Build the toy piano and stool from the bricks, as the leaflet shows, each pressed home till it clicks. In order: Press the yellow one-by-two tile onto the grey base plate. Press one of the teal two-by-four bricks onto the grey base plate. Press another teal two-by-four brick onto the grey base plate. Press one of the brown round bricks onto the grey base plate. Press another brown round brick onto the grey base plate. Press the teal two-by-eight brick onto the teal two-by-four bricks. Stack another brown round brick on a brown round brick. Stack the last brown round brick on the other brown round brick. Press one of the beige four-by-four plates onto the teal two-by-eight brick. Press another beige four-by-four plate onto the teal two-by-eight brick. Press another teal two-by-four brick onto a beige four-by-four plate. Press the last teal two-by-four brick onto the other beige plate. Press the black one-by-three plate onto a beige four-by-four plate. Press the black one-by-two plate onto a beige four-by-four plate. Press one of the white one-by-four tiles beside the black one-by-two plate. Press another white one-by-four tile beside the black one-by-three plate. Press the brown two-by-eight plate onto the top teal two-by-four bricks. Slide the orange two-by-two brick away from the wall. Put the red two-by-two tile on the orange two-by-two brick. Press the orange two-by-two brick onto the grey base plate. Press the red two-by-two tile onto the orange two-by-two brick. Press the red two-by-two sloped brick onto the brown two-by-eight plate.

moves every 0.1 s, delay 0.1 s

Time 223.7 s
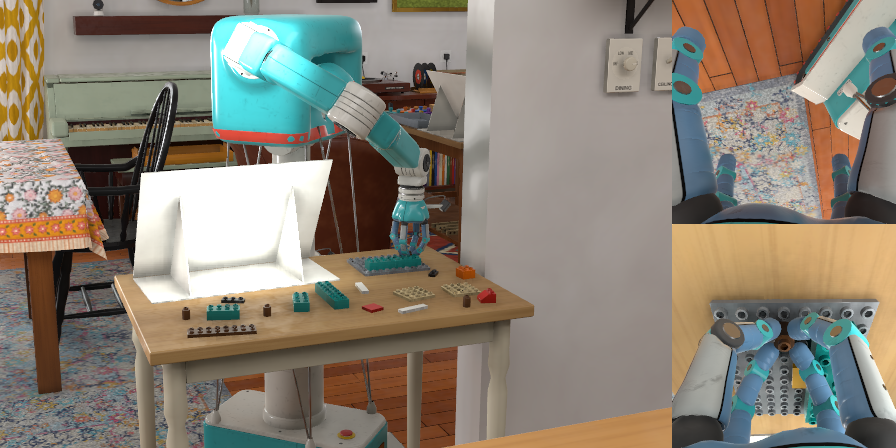C514 R543648780499600499454499411016t500487623i513500622m500516623r485500623e509559727 L477721932505600494579492439126t500573623i573500623m500427623r427500623e466597925

Rt500497500m500501500r499500500
R500498500i502500501r500500501
R500492500
R500486500
R499481500
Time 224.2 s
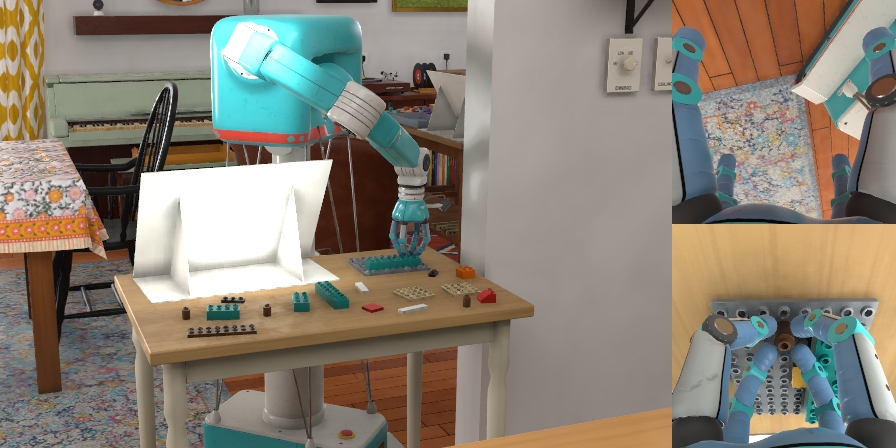C514 R543647780499600499454499411021t500483623i516500623m500517623r483500623e509558727 L477721932505600494579492439126t500573623i573500623m500427623r427500623e466597925

R499480500
R500486500
hold
hold
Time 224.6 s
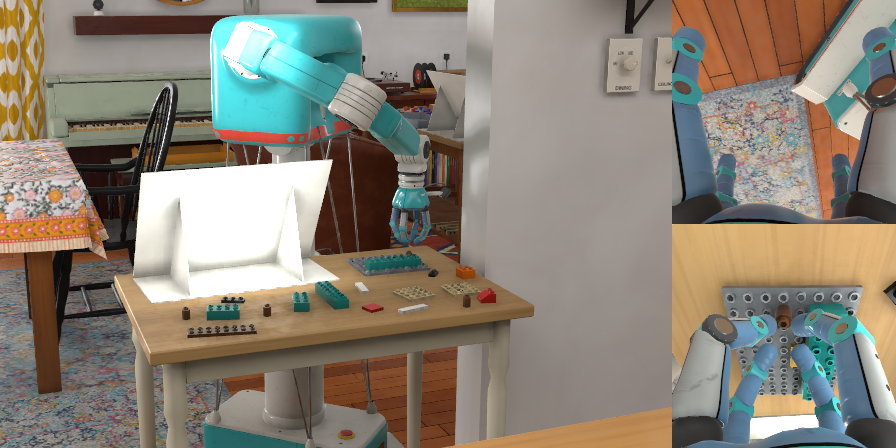C514 R543640780499600499454499411021t500483623i517500623m500517623r483500623e510554725 L477721932505600494579492439126t500573623i573500623m500427623r427500623e466597925

hold
Re506491503
Re513479507
Re516473510
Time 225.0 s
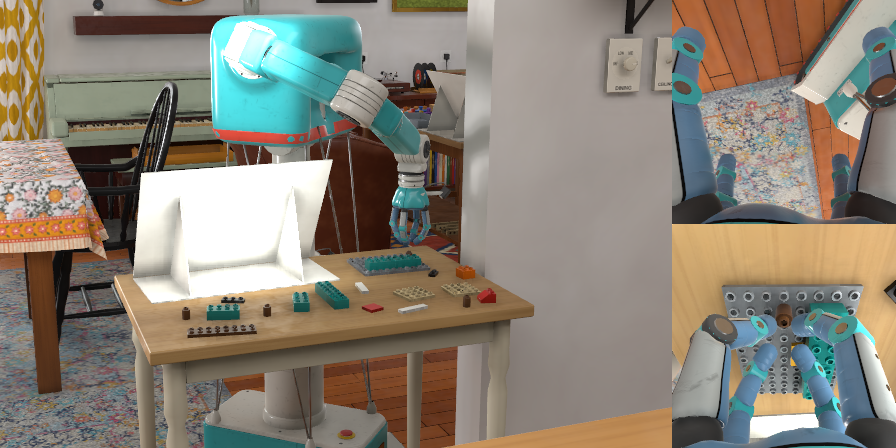C514 R543640780499600499454499411021t500483623i517500623m500517623r483500623e511553725 L477721932505600494579492439126t500573623i573500623m500427623r427500623e466597925

Re516472512
Re516473515
Re516474518
R500498499e512478515
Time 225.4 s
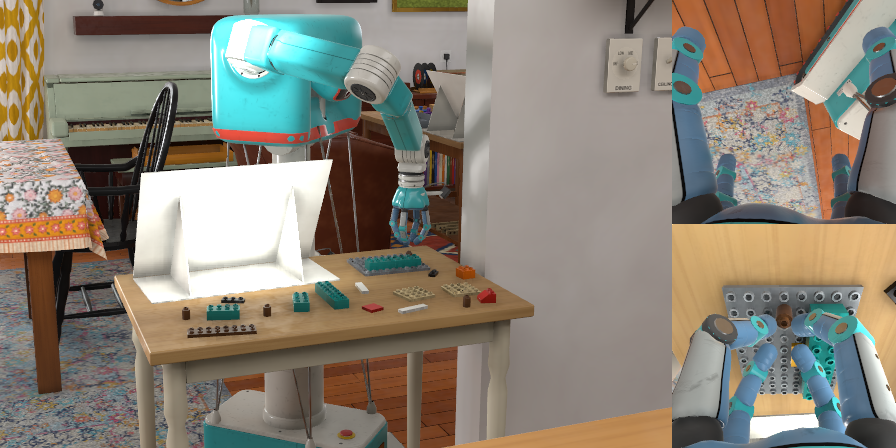C514 R543640780499600499454499411021t500483623i517500623m500517623r483500623e518541730 L477721932505600494579492439126t500573623i573500623m500427623r427500623e466597925

Re507489510
hold
hold
hold
R498495484t500498500i502500500m500501500r498500500
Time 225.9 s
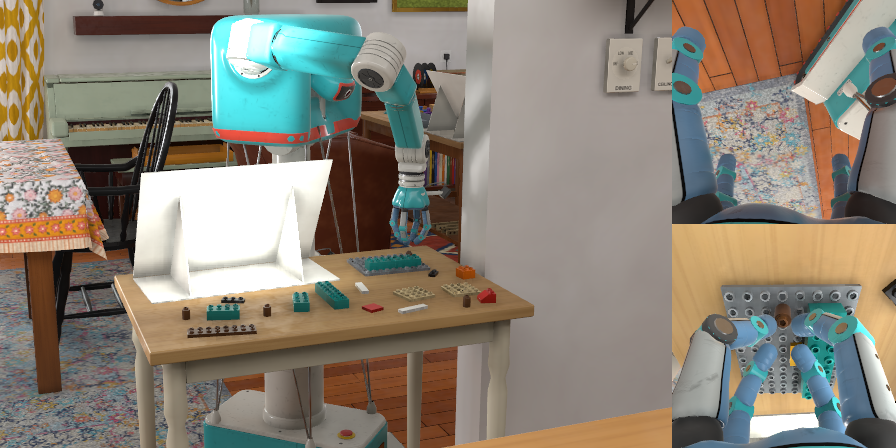C514 R543640780499600499454499411021t500483623i517500623m500517623r483500623e521535735 L477721932505600494579492439126t500573623i573500623m500427623r427500623e466597925

R495492466
R492492453
R490494448
R488496446
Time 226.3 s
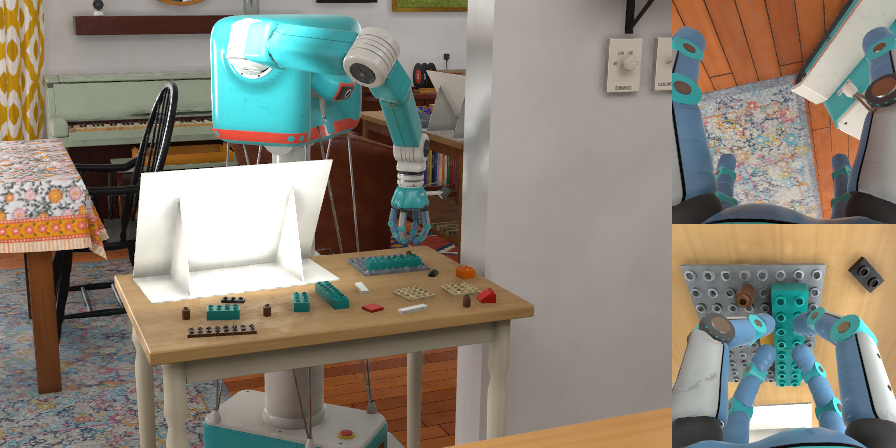C514 R541638768499600500454499411023t500481623i518500623m500518623r482500623e516531726 L477721932505600494579492439126t500573623i573500623m500427623r427500623e466597925

R484497447e473489471
R481497448e472489473
R480497449
R476498450e461498471
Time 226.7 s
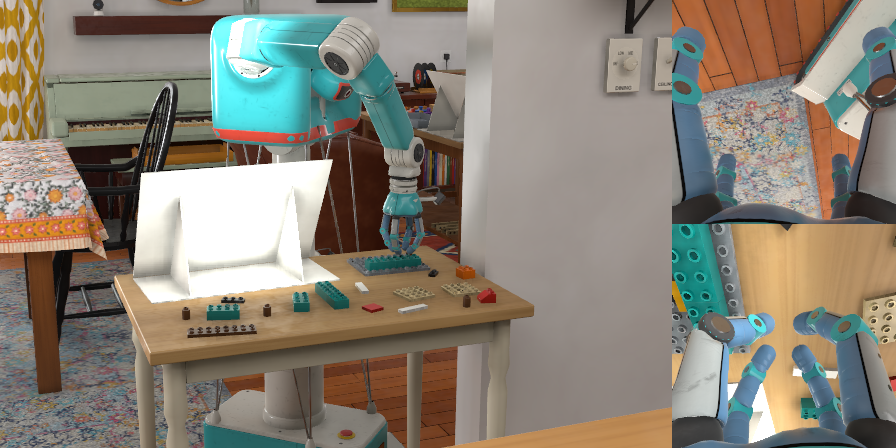C514 R535637745499600499454499411024t500481623i519500623m500518623r481500623e503526713 L477721932505600494579492439126t500573623i573500623m500427623r427500623e466597925

R473498451e458499473
R471499453e456500475
R468499455e455500479
R465499458500501500500
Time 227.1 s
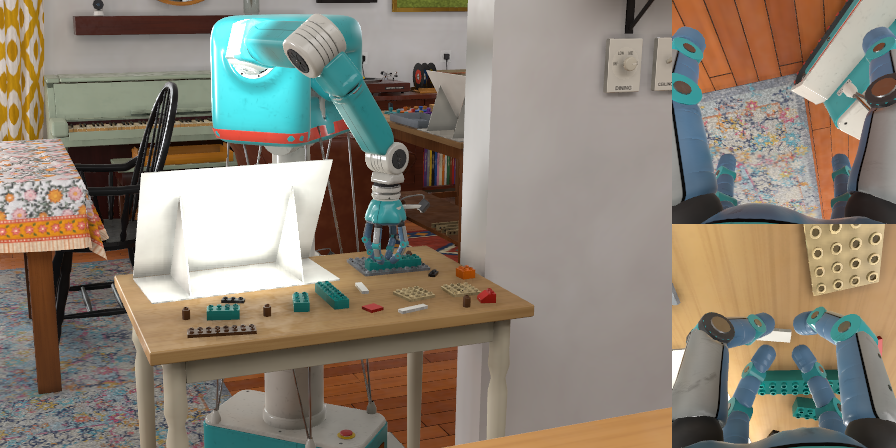C514 R524636724499600499454499411024t500481623i519500623m500518623r481500623e486525701 L477721932505600494579492439126t500573623i573500623m500427623r427500623e466597925

R463499460e456498486
R461500462e453499488
R458500463500500500500e457497492
R455500466e463493496
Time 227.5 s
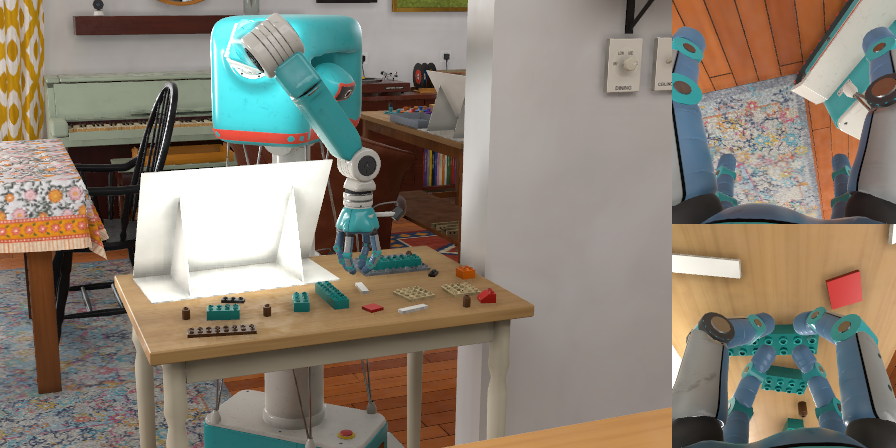C514 R508637706499600500453499412024t500481623i519500623m500518623r481500623e466525695 L477721932505600494579492439126t500573623i573500623m500427623r427500623e466597925

R455501469e460495497
R453501471e459499499
R451502473
R453503477501500500500
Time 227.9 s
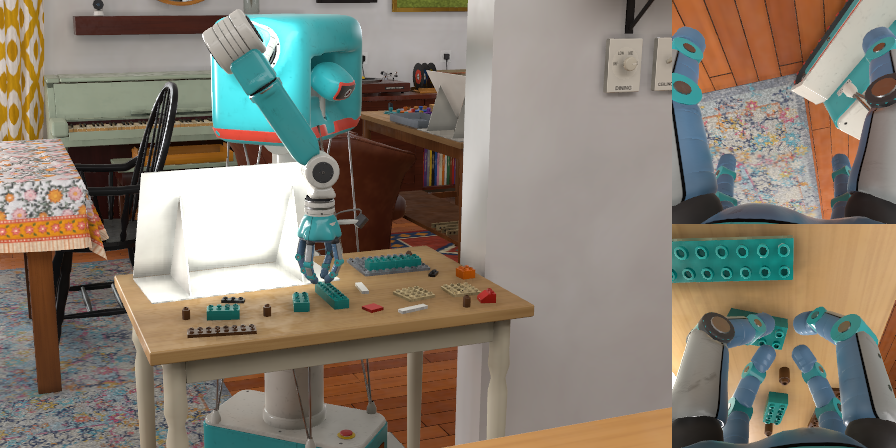C514 R488637692500600499453499412024t500481623i519500623m500518623r481500623e449523694 L477721932505600494579492439126t500573623i573500623m500427623r427500623e467596925

R457503481
R465504485
R474505490
R486503495
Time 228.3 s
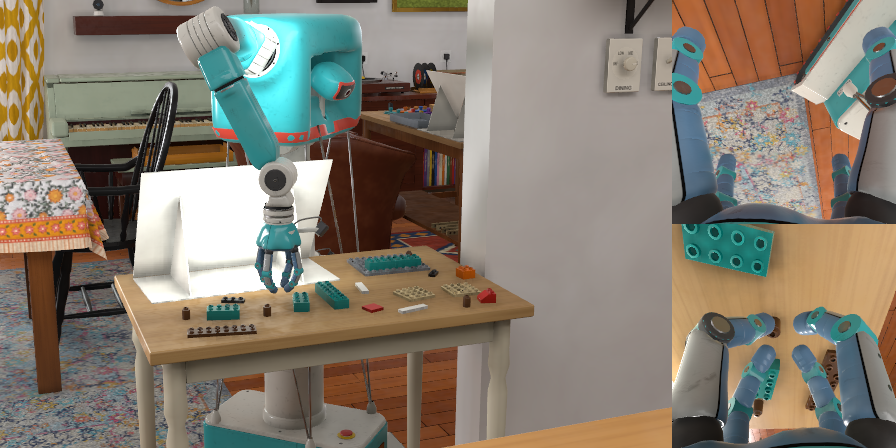C514 R469639684500600500453500412024t500481623i519500623m500518623r481500623e438521695 L477721932505600494579492439126t500573623i573500623m500427623r427500623e467597925

hold
hold
hold
R500509506
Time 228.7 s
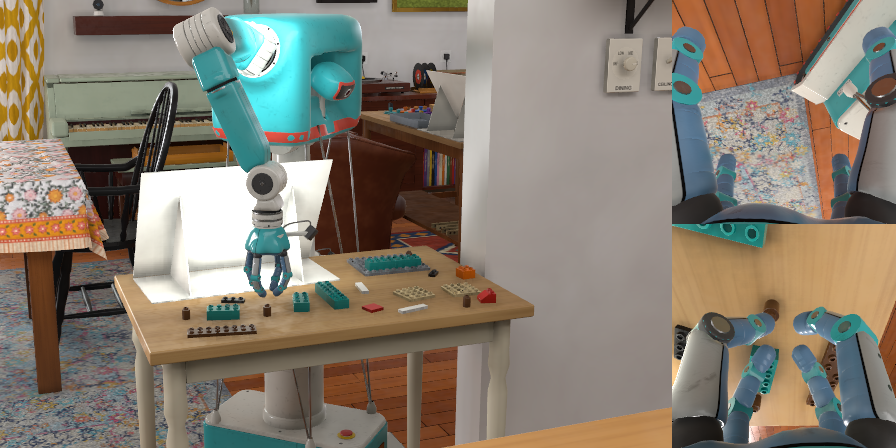C514 R466640683500600500453500412024t500481623i519500623m500518623r481500623e437521696 L477721932505600494579492439126t500573623i573500623m500427623r427500623e467597925

R499517511
R498516508
R499510502
R500506500
